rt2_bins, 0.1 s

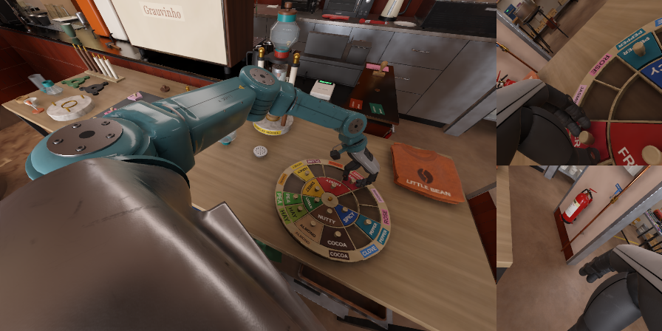R 328 -460 202, 0 0 -100, 94 -34 0, 96, tips 15 -12 123, 21 106 124, 4 106 125. L 597 83 38, 0 0 -100, -41 91 0, 26, tips 15 -26 124, 24 -67 125, 6 -67 125. Base. Head 52 52. Camera 113 59 521, 39 49 -78, 78 -62 0

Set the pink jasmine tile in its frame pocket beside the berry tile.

0 128 128 128 128 128 128 0 128 128 128 128 128 128 128 128 128 128 128 130 128 128 128 187 128 128 128 128 128 128 128 128 128 128 128 128 128 128
